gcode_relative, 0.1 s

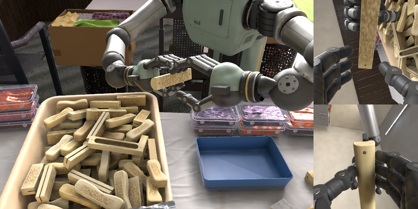R 547 244 277, -19 93 31, -20 -35 92, 24, tips 0 -21 144, 23 21 146, 0 20 146, -23 20 146. L 604 310 310, 22 -94 -26, 18 30 -94, 40, tips 0 30 145, 23 -28 147, 0 -28 147, -23 -28 146. Camera 1017 690 640, -54 -61 -57, -75 66 0

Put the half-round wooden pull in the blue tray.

T1 G91 G1 X0.0 Y0.0 Z0.0 A0.0 B0.0 C0.0 S9.0
T2 G91 G1 X1.1 Y-8.6 Z-2.6 A0.0 B0.0 C0.0 S40.2
